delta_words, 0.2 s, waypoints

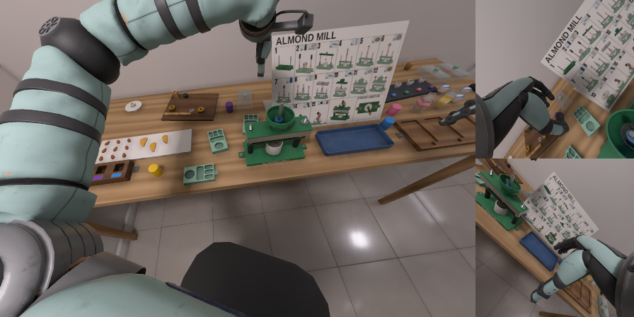R 381 228 168, 0 100 0, -11 0 99, 81, tips 13 -10 103, 20 88 104, 5 89 105. L 49 223 415, 1 100 0, -12 0 -99, 18, tips 14 -18 91, 14 -61 91, 5 -37 62. Base. Head 17 46. Camera 469, -5 84 55, 100 6 0

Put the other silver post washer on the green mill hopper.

R right 0 tipaway 0t500500500i500500500m500500500 L left 46 away 24 ccw 6 tipleft 1 close 1t500500500i499501500m499500500 B500501500 E499499
